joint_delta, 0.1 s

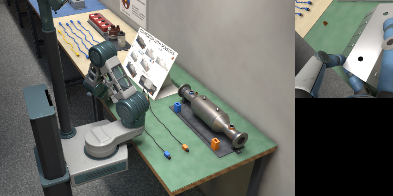R joints -9 -109 30 137 43 -21 -137, 231 474 39, 33 75 -58, -4 -60 -80, 0, tips 0 -7 156, 105 0 152, 0 7 156, -103 0 153. Torso joints 578. Base. Camera -193 -1111 1118, 32 75 -57, 92 -39 0

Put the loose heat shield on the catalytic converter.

R496505468506493518482500t500527479i495500502m500461463r504500502 B500500500
